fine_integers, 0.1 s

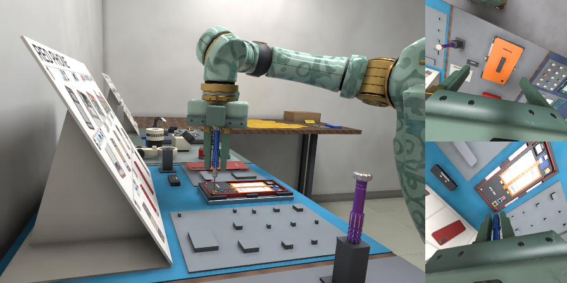R 567 -244 77, 0 0 -100, -85 52 0, 19. L 535 225 234, 0 0 -100, 0 100 0, 110. Base. Camera 807 268 221, -40 -90 -18, -91 40 5
56740,-24427,7750,-15387,27387,-22,1930,53488,22476,23437,14,-31404,-4,11000,0,0,0

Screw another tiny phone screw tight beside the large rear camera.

56773,-24477,7382,-21883,22579,71,1930,53516,22433,23404,14,-31406,-2,11000,-4,0,-1
